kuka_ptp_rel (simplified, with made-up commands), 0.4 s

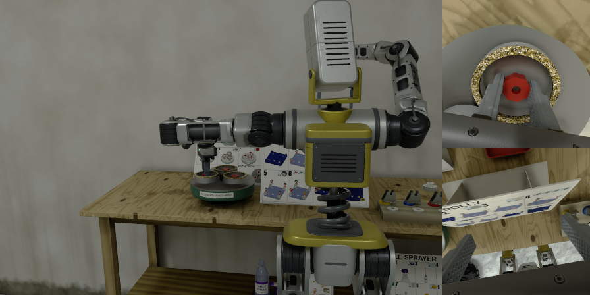R joints 137 5 -125 65 -37 90 -136, 478 -42 382, 1 0 -100, 0 -100 0, 110. L joints 41 86 -45 101 86 -86 128, 367 471 119, 0 0 -100, 91 42 0, 31. Torso joints 449. Base. Camera -1278 116 594, 96 17 -21, 17 -99 -3

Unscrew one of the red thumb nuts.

L: PTP_REL {A1 -0.68, A2 0.04, A3 0.71, A4 0.17, A5 -0.11, A6 -0.06, A7 33.63}
L: GRIP(0.3)
